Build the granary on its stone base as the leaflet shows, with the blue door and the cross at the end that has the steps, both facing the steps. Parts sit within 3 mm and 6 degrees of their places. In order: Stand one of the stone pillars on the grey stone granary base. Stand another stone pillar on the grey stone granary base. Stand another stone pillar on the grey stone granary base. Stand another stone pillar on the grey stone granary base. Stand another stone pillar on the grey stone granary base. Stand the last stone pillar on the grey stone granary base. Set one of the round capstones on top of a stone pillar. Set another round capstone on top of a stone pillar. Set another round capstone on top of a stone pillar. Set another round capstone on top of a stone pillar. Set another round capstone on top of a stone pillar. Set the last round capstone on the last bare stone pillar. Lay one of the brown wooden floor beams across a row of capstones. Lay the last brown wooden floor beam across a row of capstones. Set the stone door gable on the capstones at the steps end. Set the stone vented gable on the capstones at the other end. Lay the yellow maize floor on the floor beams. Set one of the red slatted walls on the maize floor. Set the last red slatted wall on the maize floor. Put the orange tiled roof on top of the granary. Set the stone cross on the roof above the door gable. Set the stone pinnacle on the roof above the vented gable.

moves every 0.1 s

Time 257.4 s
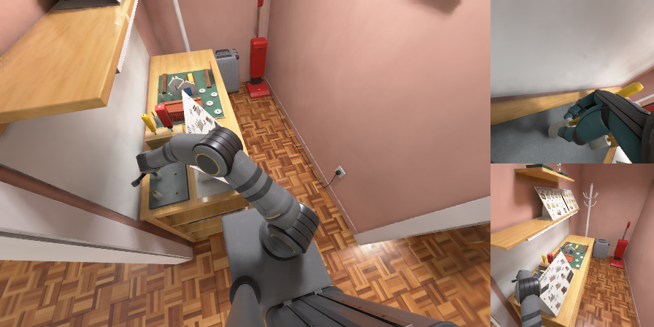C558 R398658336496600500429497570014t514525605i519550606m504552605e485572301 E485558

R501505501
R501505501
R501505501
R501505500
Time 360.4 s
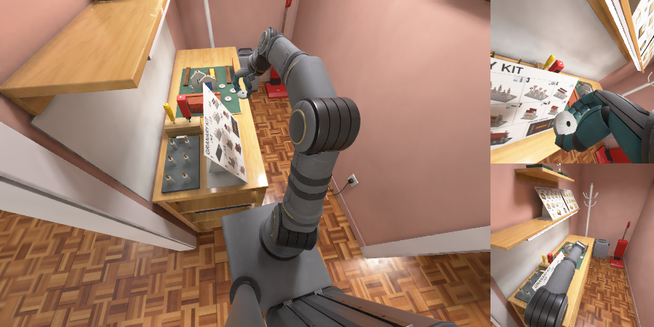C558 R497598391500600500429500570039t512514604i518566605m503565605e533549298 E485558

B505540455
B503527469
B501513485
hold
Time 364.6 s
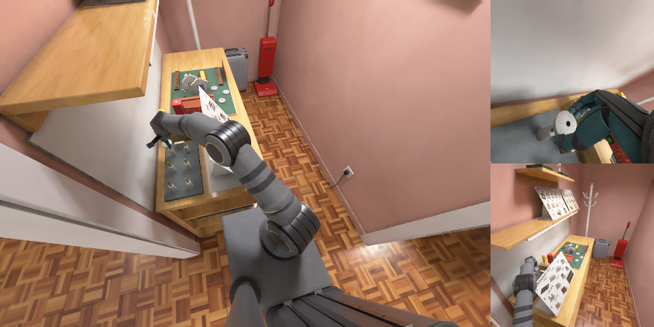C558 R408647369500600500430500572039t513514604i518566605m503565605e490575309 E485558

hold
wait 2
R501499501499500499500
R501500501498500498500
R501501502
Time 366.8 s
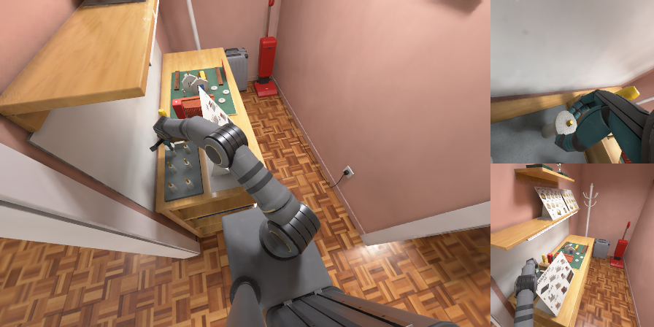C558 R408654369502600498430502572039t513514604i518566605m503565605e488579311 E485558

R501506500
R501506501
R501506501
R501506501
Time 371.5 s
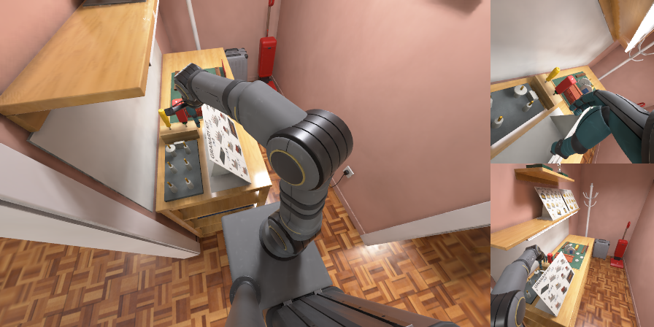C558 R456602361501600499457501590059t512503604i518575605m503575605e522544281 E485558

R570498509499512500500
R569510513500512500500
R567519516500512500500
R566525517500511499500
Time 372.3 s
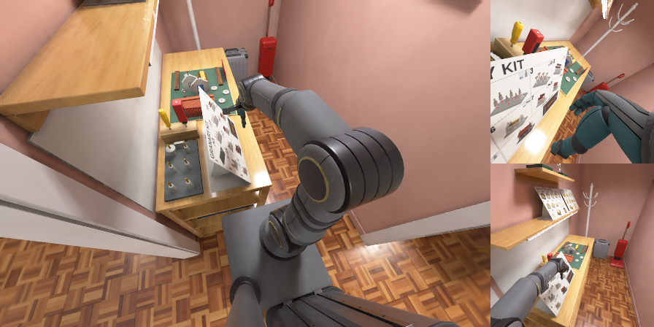C558 R498612370500600499480501598059t512503604i518575605m503575605e529543274 E485558

R565529519500511500500
R565529519500511500500
R565529518500511500500
R564529518500511499500
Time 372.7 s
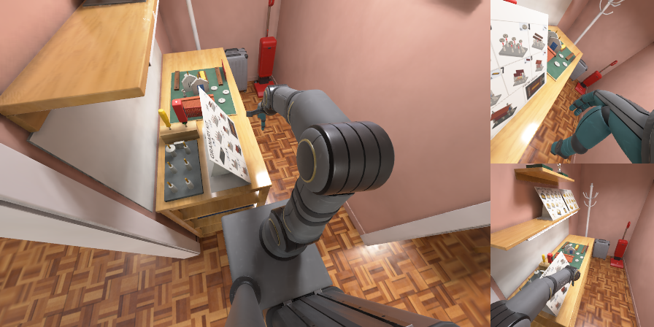C558 R518621376500600499493501600059t512503604i518575605m503575605e529543279 E485558

R564529518500510499500
R564529519501510499500
R565529519501509500500
R565529519501509500500
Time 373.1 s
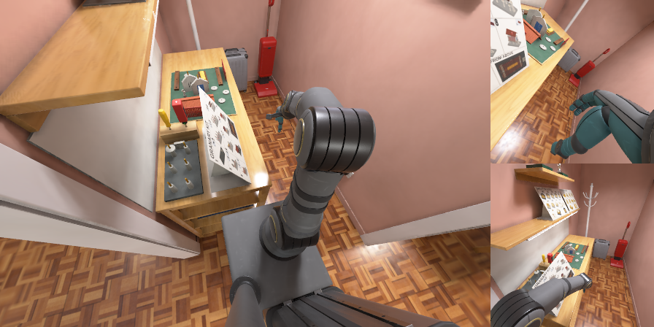C558 R538630382500600499503501600059t512503604i518575605m503575605e530545288 E485558

R565529518500509500500
R563529518500508500500
R561528518501508500500
R554525516501506500500
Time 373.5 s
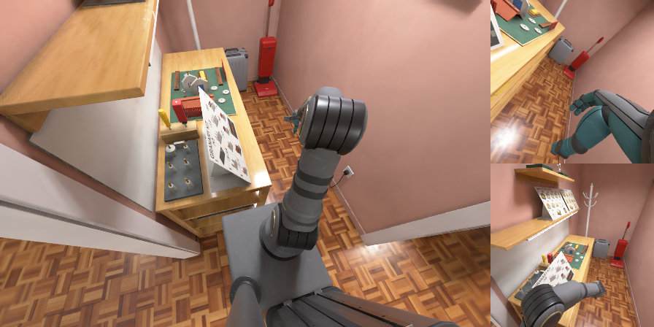C558 R559640387499600499513501599059t512503604i518575605m503575605e536550300 E485558

R545521513501505499500
R530513508
R516507504
hold
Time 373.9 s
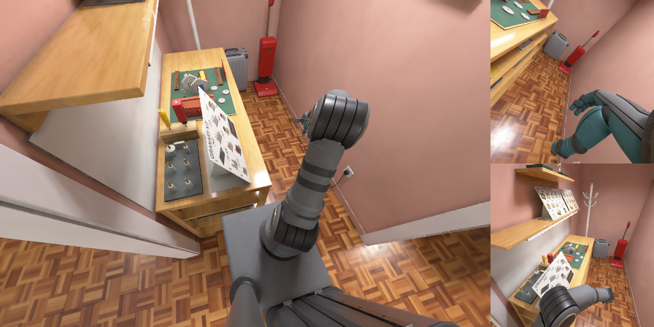C559 R570645391500600499517501599059t512503604i518575605m503575605e542554305 E485558

hold
R500500501500500500500
hold
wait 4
R498500500
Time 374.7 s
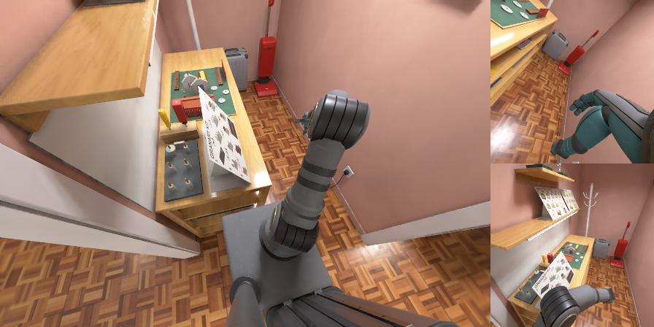C558 R571645391500600499517501599059t512503604i518575605m503575605e542555306 E485558

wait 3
R500500500
hold
hold
B500498502
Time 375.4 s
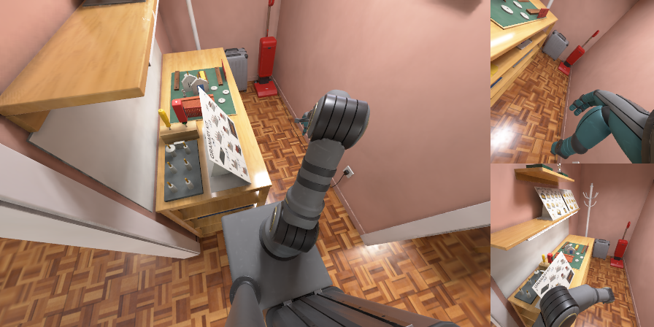C558 R570645391500600499517501599059t512503604i518575605m503575605e542555306 E485558

B500492508
B499484517
B499476527
B499469535
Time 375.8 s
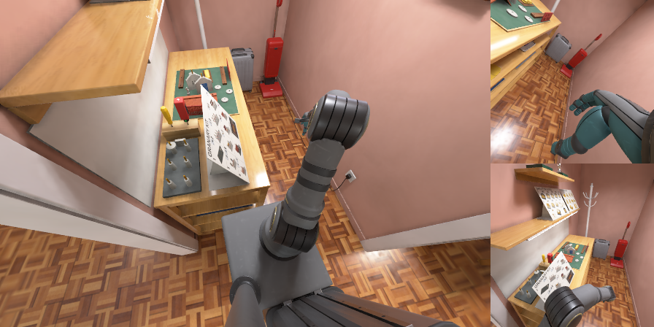C558 R570645391500600500517500599059t512503604i518575605m503575605e542555306 E485558

B500461543
B500454551
B500448558
B500443564
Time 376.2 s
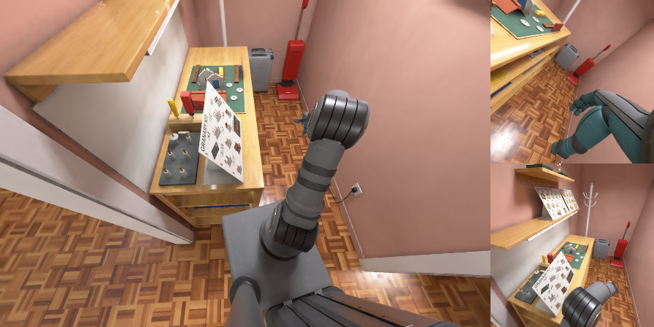C558 R570645391500600500517500599059t512503604i518575605m503575605e540555305 E485558

B500437570
B501433574
B501430578
B501428580
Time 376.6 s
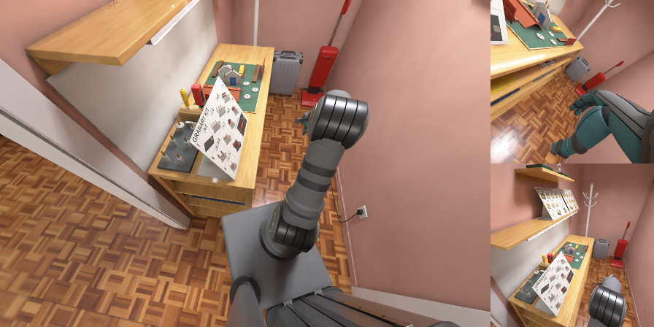C558 R570645391500600499517500599059t512503604i518575605m503575605e540555305 E485558

B501426582
B502425583
B502426583
B502427581
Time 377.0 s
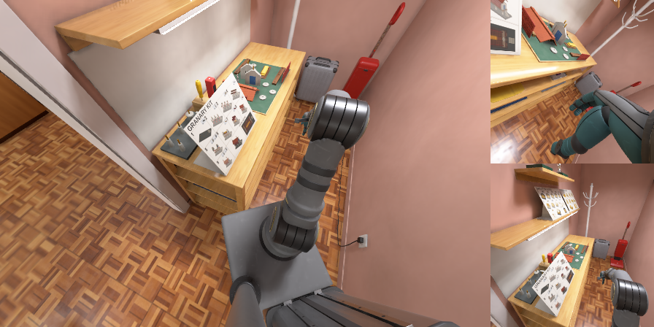C558 R570645391500600500517500599059t512503604i518575605m503575605e542555306 E485558

B501429579
B501432576
B501436571
B500441566
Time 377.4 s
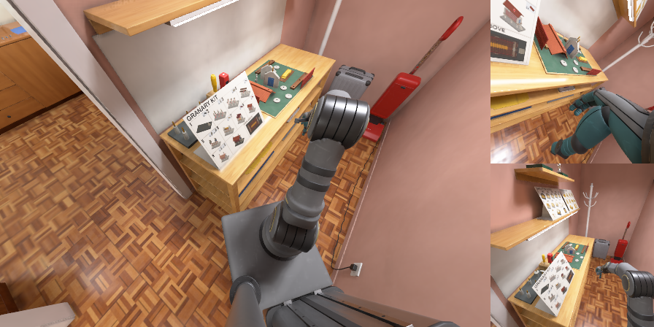C558 R570645391500600499517501599059t512503604i518575605m503575605e540555305 E485558

B500446560
B500452553
B500459546
B499466538
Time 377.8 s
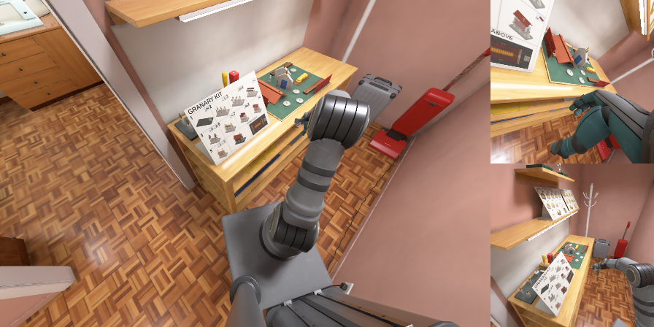C559 R570646391500600499517501599059t512503604i518575605m503575605e540555305 E485558

B499474530
B499482521
B500490511
B501494505
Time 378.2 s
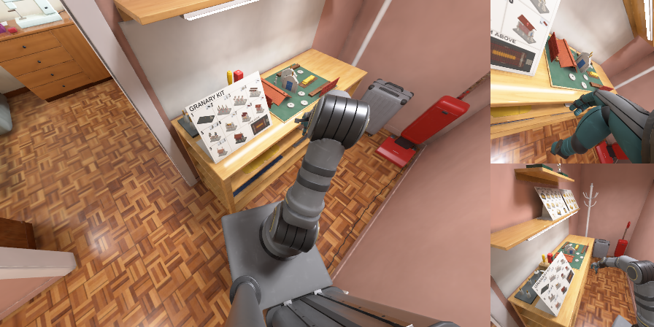C558 R570645391500600499517501599059t512503604i518575605m503575605e541555305 E485558

B505491509
B512483518
B519473528
B526463538
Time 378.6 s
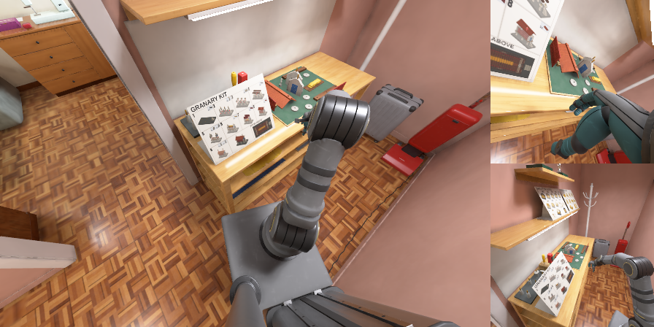C558 R570645391500600500517500599059t512503604i518575605m503575605e541555304 E485558

B531456546
B535451552
B538447556
B540445558
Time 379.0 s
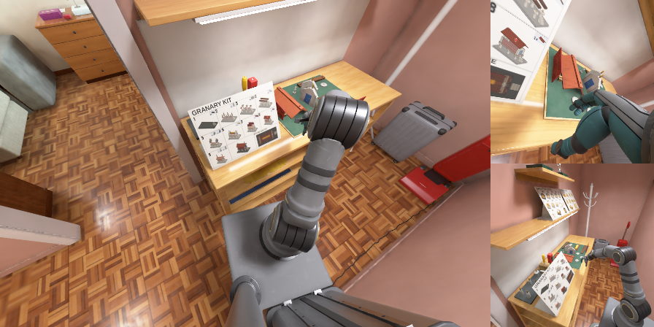C558 R570645391500600500517500599059t512503604i518575605m503575605e540555303 E485558

B540445558
B538447556
B535451552
B531457546
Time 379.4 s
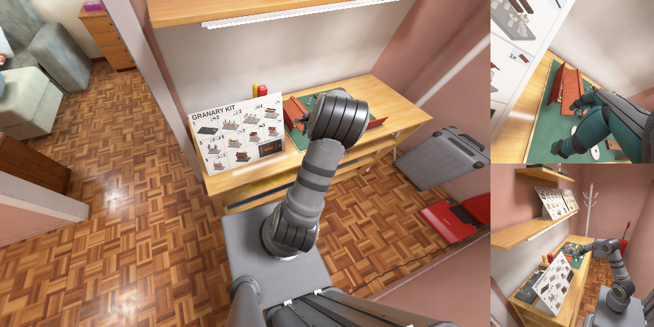C559 R570646391500600499517501599059t512503604i518575605m503575605e540555303 E485558

B525464538
B519472529
B512482519
hold
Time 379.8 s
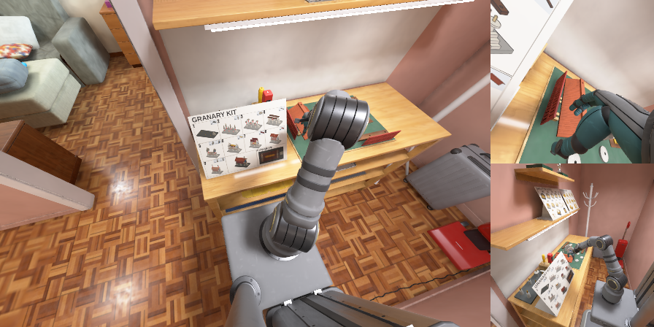C559 R570646391500600499517501599059t512503604i518575605m503575605e541555304 E485558

hold
hold
hold
hold
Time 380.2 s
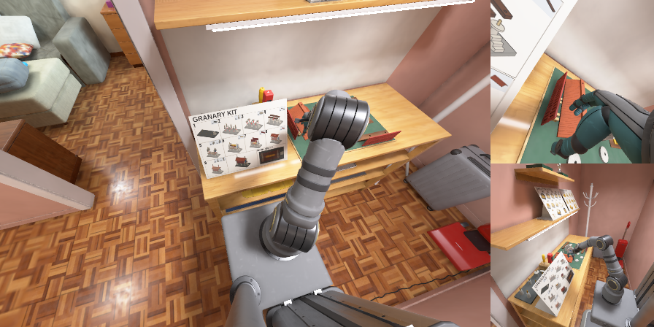C559 R570645391500600499517501599059t512503604i518575605m503575605e542555305 E485558

hold
hold
R512505500500502500500
R524510499500505500500
R539516498500509500500
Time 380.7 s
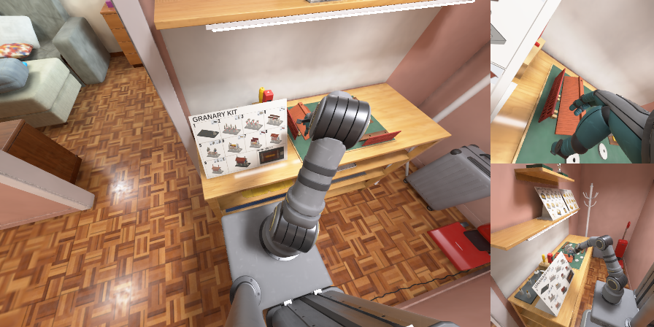C558 R574647391500600499520501598059t512503604i518575605m503575605e543555306 E485558

R548520498500513500500
R554523497500515500500
R555526498501516500500
R550527497501515499500
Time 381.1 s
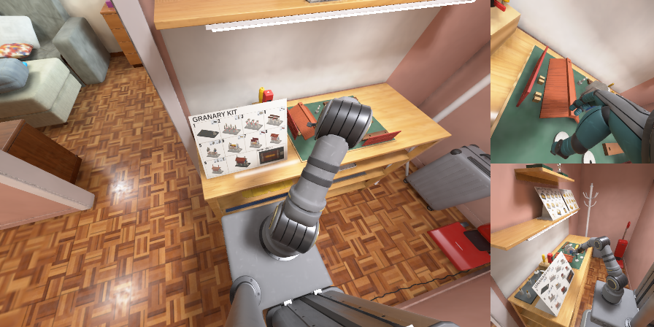C559 R589653390500600499533501594059t512503604i518575605m503575605e549561311 E485558

R542527498501513499500
R530526498500509499500
R520524499500506500500
R510519500
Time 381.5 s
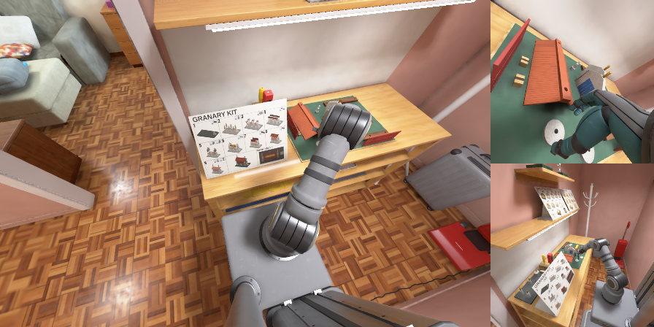C559 R600663389500600500544500590059t512503604i518575605m503575605e554567315 E485558

R504514500
R501509500
R500505500
hold
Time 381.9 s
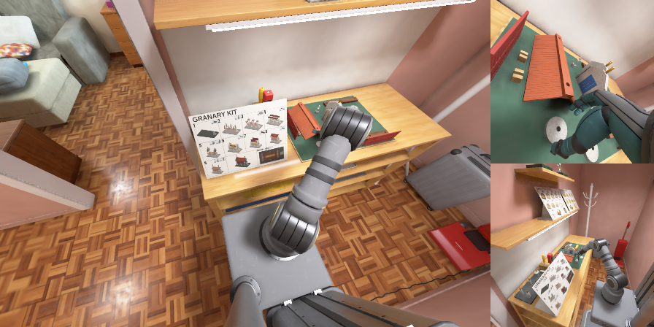C559 R601666389500600500545500589059t512503604i518575605m503575605e556569315 E485558

hold
hold
R500509500500501499500
R500517499
R500522499
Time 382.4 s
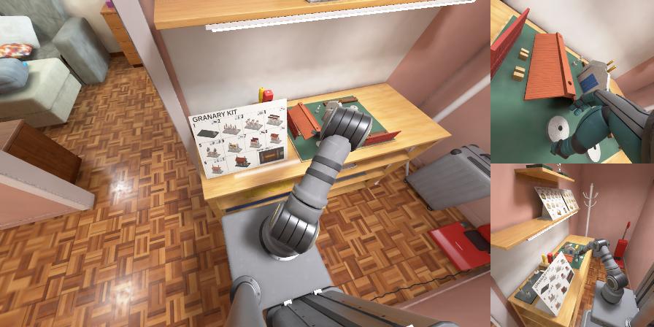C558 R601668389500600500545500589059t512503604i518575605m503575605e557570316 E485558

R500520499
R500514500
hold
hold
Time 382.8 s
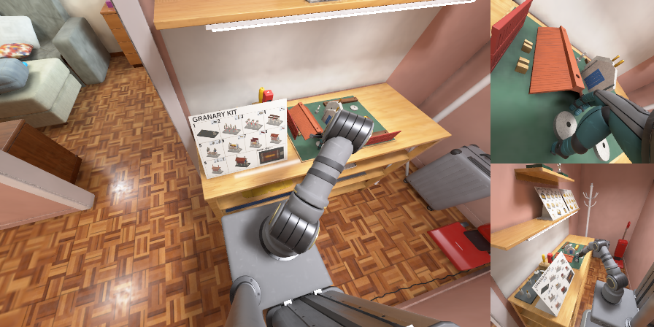C558 R601673389501600500546500589059t512503604i518575605m503575605e560573316 E485558

hold
Rt501503500i500498500m500497500
Rt501505500i500495500m500495500
hold
Rt500505500i500495500m500495500
